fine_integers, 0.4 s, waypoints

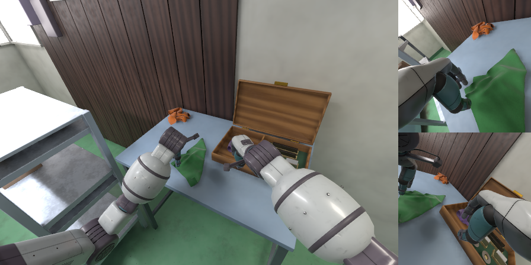R 810 -23 990, 25 18 -95, 79 54 31, 34, tips 21 31 153, 30 85 154, 6 85 154. L 746 275 896, 5 -1 -100, -39 -92 -1, 41, tips 20 -27 152, 31 -89 155, 5 -88 155. Base. Camera 289 -205 1554, 65 45 -61, 52 -85 -8
80984,-2303,98964,13867,26335,4179,3402,2132,3069,15301,2962,8512,15422,598,8510,15422,74645,27467,89607,-30752,6293,-785,4114,2004,-2687,15242,3121,-8873,15539,506,-8809,15479,0,0,0

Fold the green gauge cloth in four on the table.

80986,-2330,98953,13868,26339,4189,3418,2135,3082,15302,2960,8516,15420,596,8508,15426,75033,26920,89236,-30874,6029,-513,3840,2090,-2782,15339,2956,-8702,15441,562,-8759,15475,-6,-2,0
